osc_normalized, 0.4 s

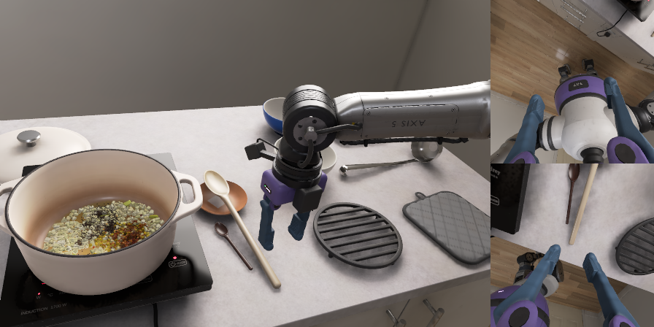R 323 -478 115, 0 0 -100, -59 -81 0, 40. L 308 -3 425, 0 0 -100, 0 -100 0, 100. Camera 231 -35 554, 29 -76 -58, -89 -43 11

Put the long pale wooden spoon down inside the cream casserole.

[0.017, -0.015, -0.152, 0.000, 0.000, 0.000, 0.19, 0.000, 0.000, 0.000, 0.000, 0.000, 0.000, -1.00]
